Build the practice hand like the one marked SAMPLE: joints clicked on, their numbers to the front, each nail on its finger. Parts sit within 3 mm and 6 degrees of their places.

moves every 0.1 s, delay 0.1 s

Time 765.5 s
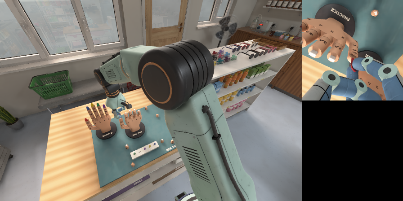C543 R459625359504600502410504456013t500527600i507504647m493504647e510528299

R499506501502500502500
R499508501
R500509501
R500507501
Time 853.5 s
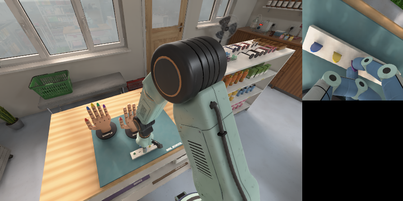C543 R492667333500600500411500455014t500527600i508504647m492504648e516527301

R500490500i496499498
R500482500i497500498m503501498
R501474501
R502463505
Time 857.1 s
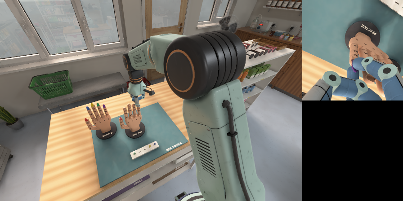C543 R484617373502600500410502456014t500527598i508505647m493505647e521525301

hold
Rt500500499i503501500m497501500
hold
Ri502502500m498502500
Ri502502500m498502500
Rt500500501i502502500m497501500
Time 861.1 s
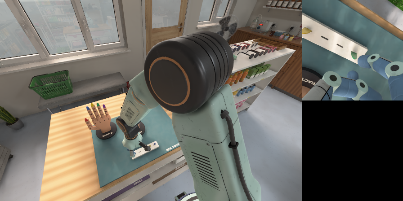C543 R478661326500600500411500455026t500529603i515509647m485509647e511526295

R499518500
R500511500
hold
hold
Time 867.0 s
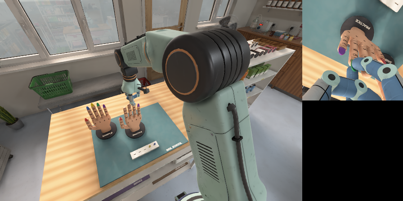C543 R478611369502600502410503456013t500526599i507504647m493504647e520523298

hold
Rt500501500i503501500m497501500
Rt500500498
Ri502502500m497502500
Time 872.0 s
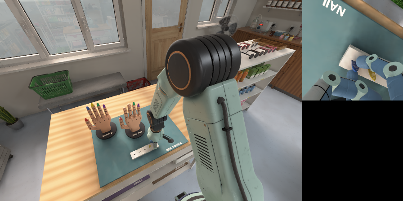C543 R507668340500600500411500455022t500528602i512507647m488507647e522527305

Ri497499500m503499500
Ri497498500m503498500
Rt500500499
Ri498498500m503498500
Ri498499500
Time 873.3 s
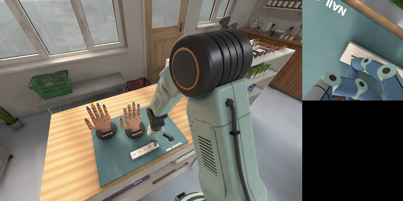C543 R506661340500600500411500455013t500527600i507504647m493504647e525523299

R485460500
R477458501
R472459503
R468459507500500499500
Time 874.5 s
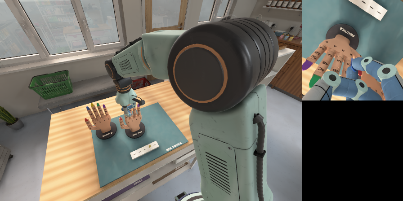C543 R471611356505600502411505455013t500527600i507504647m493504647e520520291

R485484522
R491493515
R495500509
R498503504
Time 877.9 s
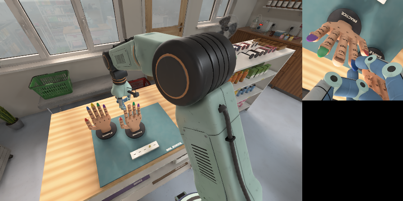C543 R466612364501600500410501456022t500528599i512507647m488507647e516525297

Rm498501500
Rt500500499
hold
R500499500
R500492499
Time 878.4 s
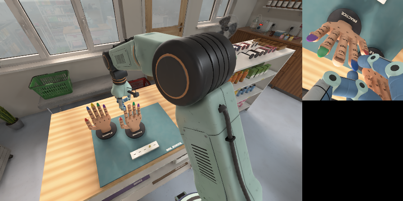C543 R466612364501600500410501456025t500527598i515509647m485508647e516525297

R499486497t500500501
R499490490
R500500481t500501502
R502512471t500501502
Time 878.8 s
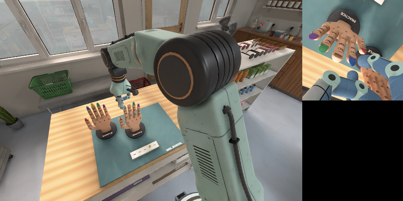C543 R466609361501600500410501456025t500527599i515509647m485508647e518522294

R505522464t500501503
R511531462
R516536464
R521539470
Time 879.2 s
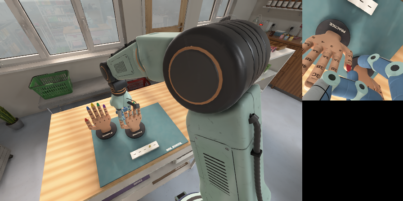C543 R469619346501600500410501456026t500528602i515509647m485508647e522518287

R526541476t500500499
R530541482500499500500
R534541487
R537540493t500500501
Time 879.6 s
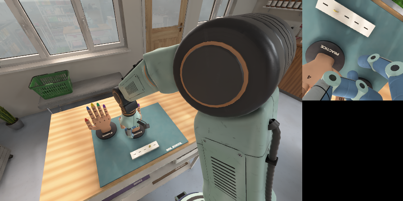C543 R481637336500600500411500455026t500528601i515509647m485508647e524517287

R537538498
R534534503
R528528505
R518520504t500500499
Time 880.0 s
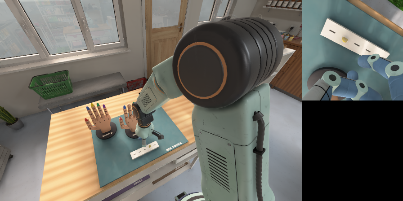C543 R496653335500600500411500455026t500528603i515509647m485508647e524520294

R509514502
hold
R501502500t500500501
R500500500
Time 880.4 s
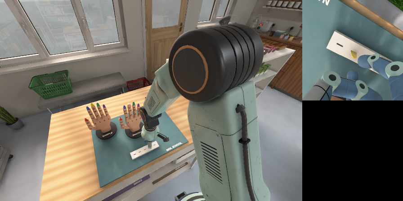C543 R499658336500600500411500455026t500528602i515509647m485508647e523522296

hold
hold
Rt500500499
R500505500
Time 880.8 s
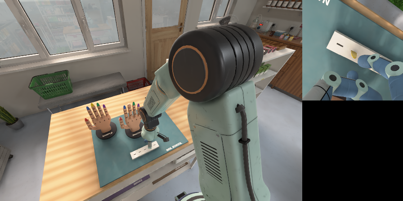C543 R499658336500600500411500455026t500528602i515509647m485508647e523522296

R500515501
R500521501t500500501
R500521500t500500501
R500516500
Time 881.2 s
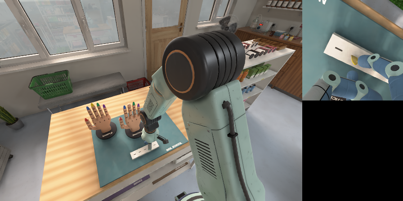C543 R499666336500600500411500455026t500529603i515509647m485508647e520526302

hold
Rt500500499
hold
hold
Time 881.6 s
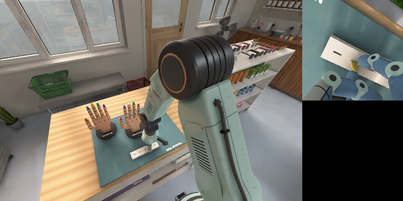C543 R499667336500600500411500455026t500529602i515509647m485508647e519527303

Ri497498500m503499500
hold
Rt500500501
Ri497499500m502498500
Rt500500499i497499500m502498500
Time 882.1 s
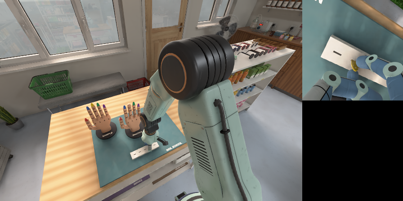C543 R499667336500600500411500455022t500528602i512507647m488507647e519527303

Rt500500499i497498500m502498500
Rm503499500
Ri497498500m503499500
Rt500499500m503499500
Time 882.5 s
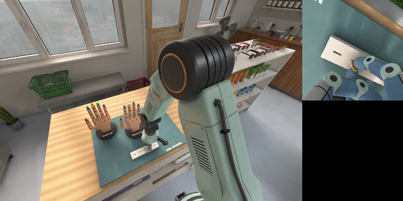C543 R499667336500600500411500455018t500528602i509505647m490506647e519527303

hold
Ri498499499m502499499
Rt500499499i497498499m503498499
Ri496498498m504497498
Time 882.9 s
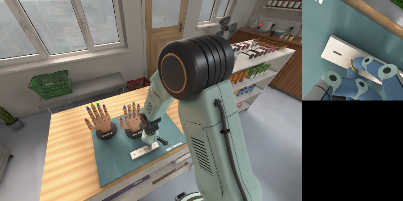C543 R499667336500600500411500455015t500527601i508504647m492505647e519527303

R500496500t500500498i495498498
R500490500t500501499
R500483499i495500498m504499499
R500476500t500499499i496501498m505501498
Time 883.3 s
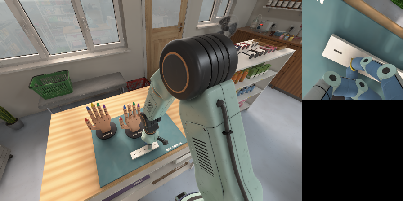C543 R499664336500600500411500455013t500528600i507503647m492503647e521524300

R498467502
R496459505
R492454509
R488453512500500499500
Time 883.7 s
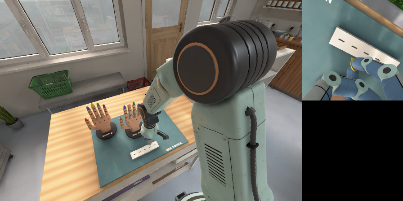C543 R498649338500600500411500455013t500526599i507504647m493504647e527518290

R484454516
R481457519500500499500
R479459522500500498500
R478460523501500498500
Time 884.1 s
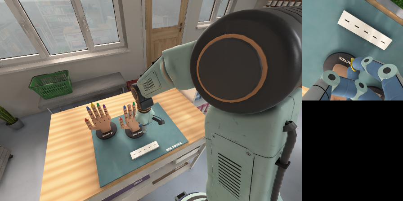C543 R491629345502600501411502455013t500526599i507504647m493504647e528516285

R477462525
R476464525500501499500
R475466526500501499500
R475469526
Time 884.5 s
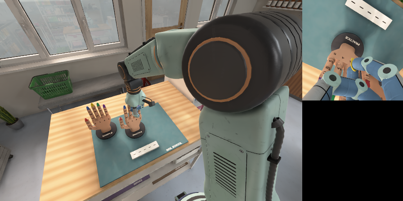C543 R481612356504600501410504456013t500526599i507504647m493504647e524518289

R479476522
R484484518
R489494512
R494501507
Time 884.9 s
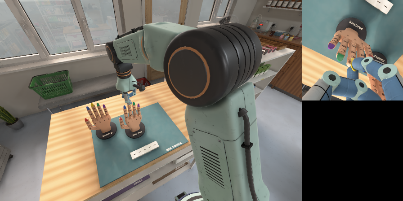C543 R473602365505600502410505456013t500526599i507504647m493504647e519522295

hold
R499501501
hold
hold
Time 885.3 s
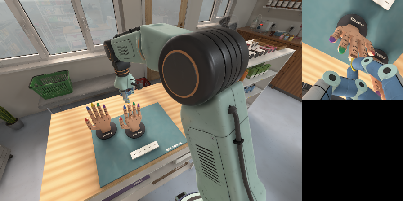C543 R472603366504600502410505456013t500526599i507504647m493504647e519523296

R501503500501499501500
R501506499501499502500
R501507499
R500506500
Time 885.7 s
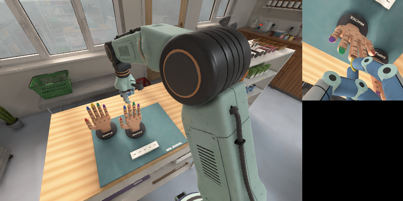C543 R472605366503600503410504456013t500526599i507504647m493504647e519522295

R500505502
R499503502
R499503501
R500504499
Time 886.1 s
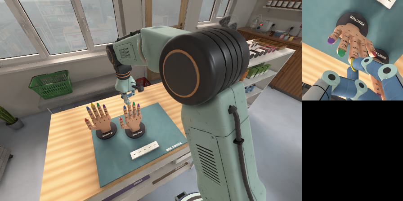C543 R472607366503600503410504456013t500526599i507504647m493504647e519523296

R501504499
hold
R500500500
hold
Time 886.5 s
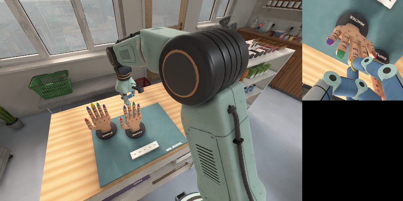C543 R472608366503600503410504456013t500526599i507504647m493504647e519523296

hold
R500502500
R500504501
hold
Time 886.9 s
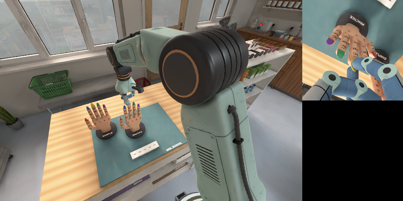C543 R472608366503600503410504456013t500526599i507504647m493504647e519523296

R500501500
hold
hold
Rt500500498i503501500m497501500
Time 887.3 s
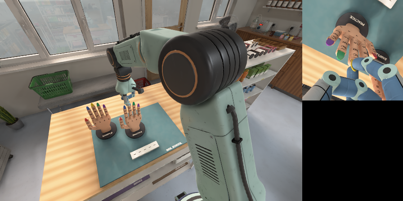C543 R472609366503600503410504456013t500526599i507504647m493504647e519523296

hold
Ri503502500m497502500
Ri502502500m498502500
Ri502502500m498502500
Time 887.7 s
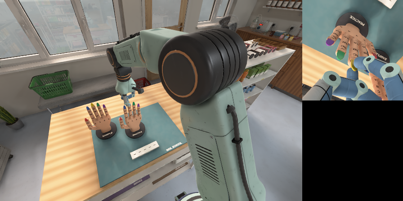C543 R472609366503600503410504456018t500526597i511506646m490506646e519523296

Ri502502500m497501500
Rt500501501i503501500m497501500
Rt500501502i503502500m497502500
Rt500501502
Rt500501502m498501500
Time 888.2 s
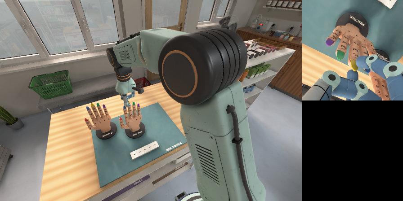C543 R472609366503600503410504456023t500527598i514508646m486508646e519523296

Rt500500501
Rt500499499
R500499500t500499500
R500496500t500499499
R500492500t500500498
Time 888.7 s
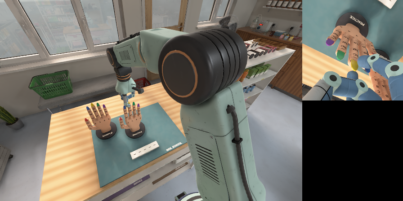C543 R472608366503600503410504456025t500527599i515509646m485508646e519523296

R500489500t500500499
R500488500
R500491500
Rt500501501
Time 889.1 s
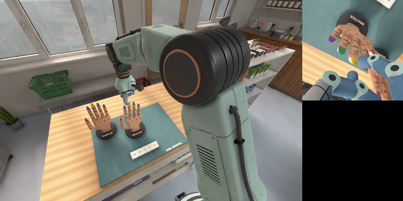C543 R472604366503600503410504456025t500527598i515509646m485508646e519522295

Rt500501502
Rt500501502
R500499499t500489523i502501500m498501500
R499493495t500456543i513507500m488507500
R498487489500502500500t500436540i523513500m478513500
